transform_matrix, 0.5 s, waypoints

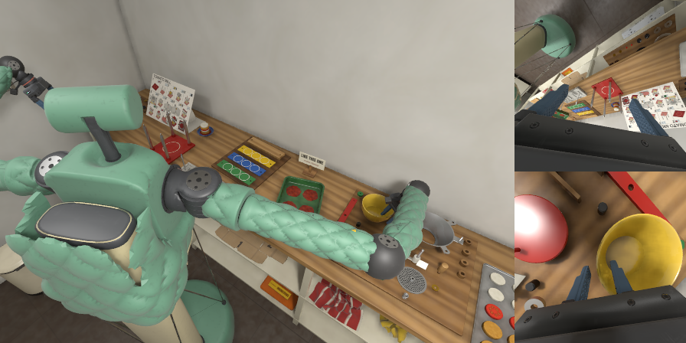R 376 -962 70, 4 26 -97, 87 46 16, 36. L 520 637 425, 12 -41 -91, 96 29 0, 110. Base. Camera -454 -516 1098, 70 13 -70, 17 -99 -1
right matrix: -0.488 0.872 0.038 0.376 0.848 0.464 0.256 -0.962 0.206 0.157 -0.966 0.070; gripper: 0.036
left matrix: -0.259 0.958 0.119 0.520 0.868 0.285 -0.407 0.637 -0.424 -0.002 -0.905 0.425; gripper: 0.110
base: 0.000 0.000 0.000

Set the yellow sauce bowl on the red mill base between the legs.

right matrix: -0.489 0.872 0.038 0.376 0.848 0.464 0.256 -0.962 0.206 0.157 -0.966 0.071; gripper: 0.000
left matrix: -0.259 0.958 0.119 0.520 0.867 0.285 -0.408 0.637 -0.425 -0.003 -0.905 0.425
